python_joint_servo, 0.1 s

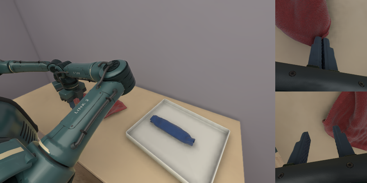R joints 108 2 -102 97 -73 78 -5, 364 74 101, 1 0 -100, 99 10 1, 42. L joints 88 62 -91 112 84 -84 124, 437 272 46, 9 0 -100, -95 29 -9, 2. Torso joints 277. Base. Camera 99 -435 548, 70 42 -58, 52 -85 1
right.servo_j([1.893, 0.041, -1.772, 1.686, -1.275, 1.353, -0.093])
right.gripper.move(0.042)
left.servo_j([1.533, 1.077, -1.589, 1.963, 1.469, -1.471, 2.168])
left.gripper.move(0.002)
torso.move(0.277)
base.move(0.000, 0.000, 0.000)

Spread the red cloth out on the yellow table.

right.servo_j([1.898, 0.086, -1.774, 1.732, -1.279, 1.350, -0.093])
left.servo_j([1.552, 1.061, -1.579, 1.973, 1.473, -1.495, 2.113])
left.gripper.move(0.000)
